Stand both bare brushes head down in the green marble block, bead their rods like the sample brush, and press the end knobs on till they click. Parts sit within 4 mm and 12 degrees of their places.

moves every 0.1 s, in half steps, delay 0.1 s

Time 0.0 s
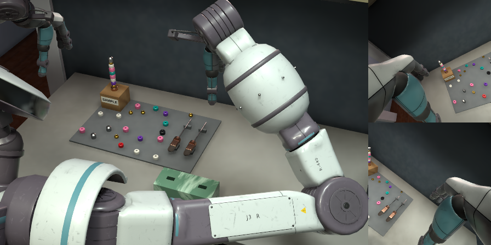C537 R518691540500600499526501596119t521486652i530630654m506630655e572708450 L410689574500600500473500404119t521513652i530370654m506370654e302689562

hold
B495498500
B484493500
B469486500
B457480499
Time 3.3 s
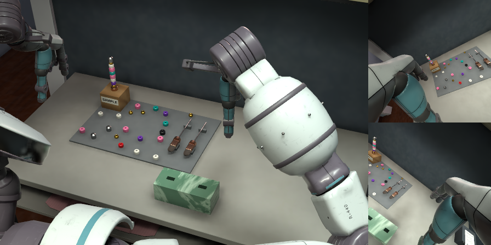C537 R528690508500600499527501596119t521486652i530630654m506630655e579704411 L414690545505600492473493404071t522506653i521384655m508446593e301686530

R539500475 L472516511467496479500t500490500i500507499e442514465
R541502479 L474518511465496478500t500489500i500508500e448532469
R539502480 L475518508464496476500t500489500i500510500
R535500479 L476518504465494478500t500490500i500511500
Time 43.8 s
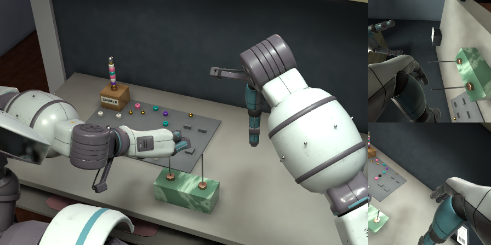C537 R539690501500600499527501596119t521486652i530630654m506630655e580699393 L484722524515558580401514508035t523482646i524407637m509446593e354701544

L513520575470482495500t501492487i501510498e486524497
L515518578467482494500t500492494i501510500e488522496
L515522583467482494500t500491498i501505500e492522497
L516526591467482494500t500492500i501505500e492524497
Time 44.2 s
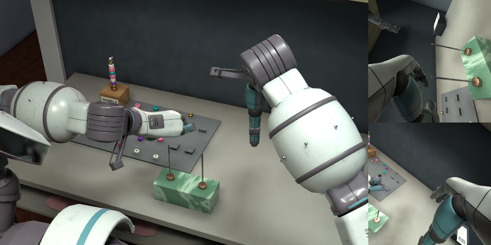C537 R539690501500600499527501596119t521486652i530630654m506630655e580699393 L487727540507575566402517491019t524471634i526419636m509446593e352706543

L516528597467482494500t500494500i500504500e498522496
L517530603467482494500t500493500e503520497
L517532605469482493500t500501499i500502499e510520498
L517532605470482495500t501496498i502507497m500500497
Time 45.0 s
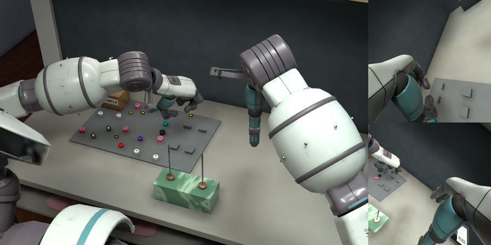C537 R539690501500600499527501596119t521486652i530630654m506630655e580699393 L494741579499597525410510458007t524463633i527424635m509446593e359713542

L513530579470482495500t500498500i500499500m500500501e540508498
L513532573470482495500m500500501e544510497
L512534571474484495500i499496502e546510496
L513542575485490495500e545510494
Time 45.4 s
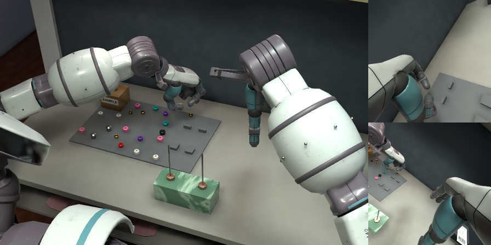C537 R539690501500600499527501596119t521486652i530630654m506630655e580699393 L497747594500600503416502445005t524460633i527423635m509446593e368715542

L512556575
L508556557
L506546530
L503524512
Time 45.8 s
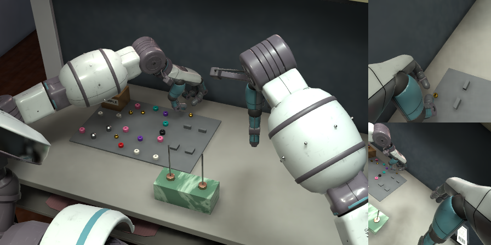C537 R539691501500600499527501596119t521486652i530630654m506630655e580699393 L499758606501600500417501444006t524461633i526423635m509446593e375718540

L501508502503500501500
hold
hold
L502502499
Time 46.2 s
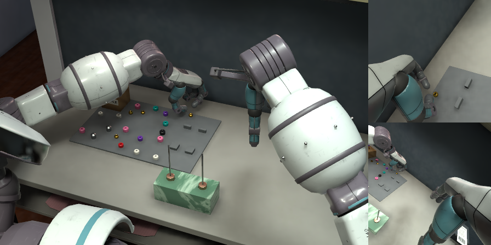C537 R539690501500600499527501596119t521486652i530630654m506630655e580699393 L499759606501600501417501444006t524461633i526423635m509446593e376718540

L503504497
L504508494
L504510494
L505510496
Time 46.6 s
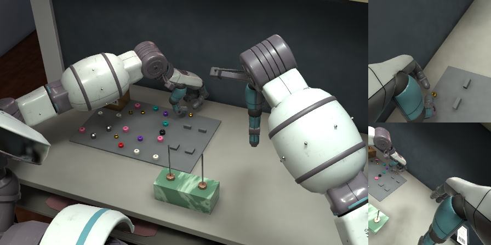C537 R539690501500600499527501596119t521486652i530630654m506630655e580699393 L500761605501600501417501444006t524461633i526423635m509446593e376719540

L503510497
L503512497
L501512497
L502510499
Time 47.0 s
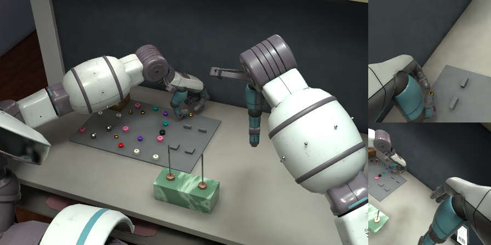C537 R539690501500600499527501596119t521486652i530630654m506630655e580699393 L501763604501600501417501444006t524461633i526423635m509446593e376721539

L500510500
L500512500
L500512500
L500508500
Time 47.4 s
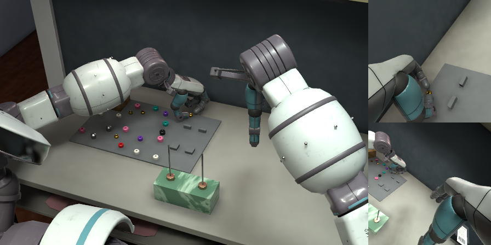C537 R539690501500600499527501596119t521486652i530630654m506630655e580699393 L501765604501600501417501444006t524461633i526423635m509446593e376722539

hold
L500500500
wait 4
Li500499500
Lt500496500i500502500
Lt500494500i501505500
hold
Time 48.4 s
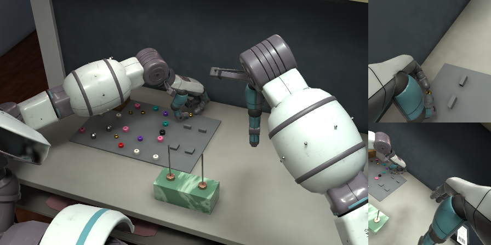C537 R539690501500600499527501596119t521486652i530630654m506630655e580699393 L501765604501600501417501444003t524459633i526424635m509446593e376722539

Lt500497500i501505500
Lt500501499i500500499
Lt500499498i500502498m500500497
Lm500501496
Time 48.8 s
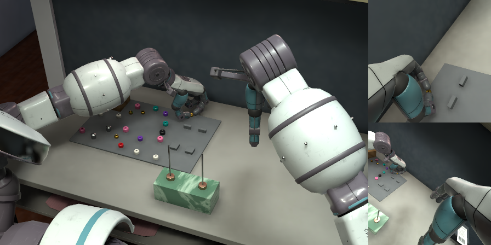C537 R539690501500600499527501596119t521486652i530630654m506630655e580699393 L501765604501600501417501444000t524457633i527427635m509446593e376722539

Lt500497499
Li500502500m500500496
Lm500500496
Lm500500496
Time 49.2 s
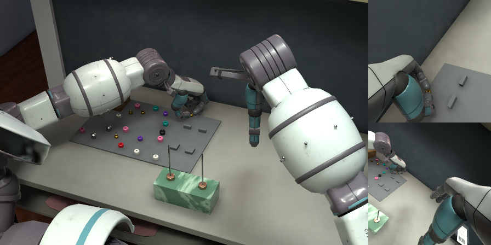C537 R539690501500600499527501596119t521486652i530630654m506630655e580699393 L501765604501600501417501444000t524456633i527427635m509446588e376722539

L500494500i501503499m500500496
L499476498m500500496
L501456491t501497499m500499497
L503442475i500503499m500499498
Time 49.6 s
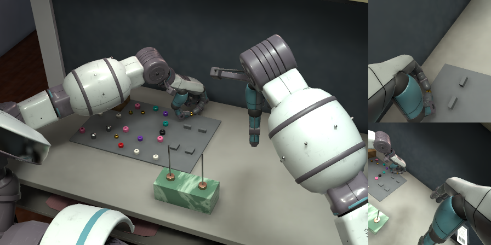C537 R539691501500600499527501596119t521486652i530630654m506630655e580699393 L501762604501600501417501444000t524456633i527428635m509446582e376720540

L505440455
L507446428e476484505
L507454406e472488505
L506458398e476490505
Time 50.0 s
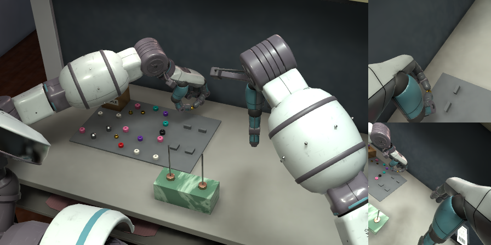C537 R539690501500600499527501596119t521486652i530630654m506630655e580699393 L502750593501600501417502444000t524456633i527428635m509445581e371717541

L509458395e484494502
L509460397e494490502
L509460397e499486503
L509458397e503484503
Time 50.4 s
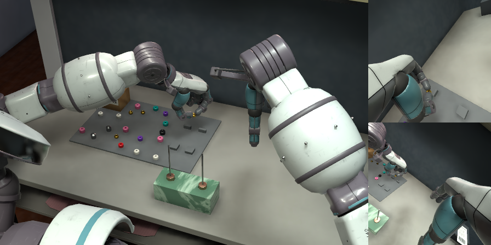C537 R539690501500600499527501596119t521486652i530630654m506630655e580699393 L503742571501600502417502444000t524456633i527428635m509445581e369715542

L509458397e510484503
L509458397e516484502
L509458395e520482501
L509458395e526480500
